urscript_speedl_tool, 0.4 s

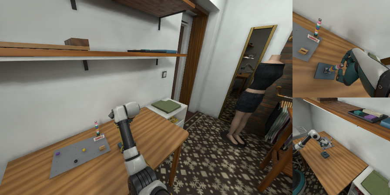R -121 462 546, 0 100 -1, -41 1 91, 11, tips 16 28 107, 18 62 108, 7 45 63, -10 43 57, -22 42 51. Base. Camera 628, 1 40 92, 100 -3 0

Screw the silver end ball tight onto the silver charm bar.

speedl(in_tool([0.003, 0.005, -0.001, 0.00, -0.01, -1.95]), a=5)
rq_move(231)
set_thumb([0.003, 0.001, 0.001])
set_index([0.001, 0.004, 0.000])
set_middle([0.000, -0.003, 0.022])
set_ring([0.000, -0.004, 0.009])
set_little([0.002, -0.007, 0.012])
set_base([0.000, 0.000, 0.000])
